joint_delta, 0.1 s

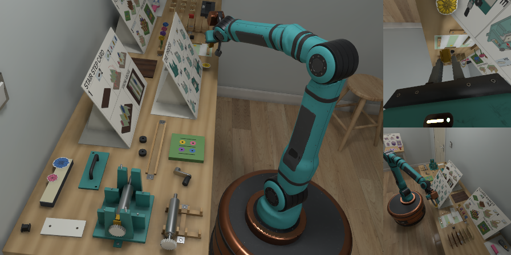R joints 78 -3 113 -28 25 36, 163 -702 937, -5 -74 -67, 100 -6 -1, 22. Camera 801 752 1783, -28 -69 -66, -95 30 9

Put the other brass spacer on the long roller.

R471443537576509410478
